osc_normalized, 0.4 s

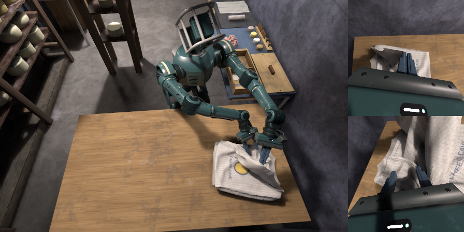R 650 32 90, 78 -3 -63, -4 -100 0, 51. L 736 -47 249, 56 -50 -66, -66 -75 0, 2. Base. Camera 786 -506 1060, -48 21 -85, 45 89 -3

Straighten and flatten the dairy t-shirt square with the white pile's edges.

[-0.176, 0.092, 0.028, 0.004, 0.024, -0.252, -0.32, 0.000, 0.000, 0.000, 0.000, 0.000, 0.000, 1.00, 0.000, 0.000, 0.000]
